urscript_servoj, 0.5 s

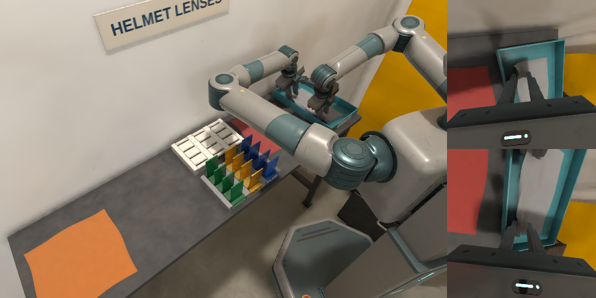R joints 102 2 -105 110 -87 97 -99, 491 -1 38, 17 -38 -91, 37 -83 42, 28. L joints 90 36 -91 103 -91 64 -89, 646 69 37, 16 -38 -91, 37 -83 41, 28. Torso joints 591. Base. Camera -247 659 829, 63 -18 -76, -26 -97 1
servoj([1.7877, 0.0406, -1.8241, 1.9131, -1.5182, 1.6947, -1.7301]) # right
rq_move(199) # right
servoj([1.5639, 0.6218, -1.5919, 1.7902, -1.5905, 1.1226, -1.5536]) # left
rq_move(199) # left
set_torso([0.591])
set_base([0.000, 0.000, 0.0000])

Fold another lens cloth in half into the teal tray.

servoj([1.8574, 0.0637, -1.7401, 1.9046, -1.4119, 1.6699, -1.7605]) # right
rq_move(178) # right
servoj([1.6644, 0.6084, -1.5814, 1.7708, -1.4899, 1.2660, -1.5654]) # left
rq_move(181) # left
set_base([0.000, 0.000, -0.0002])
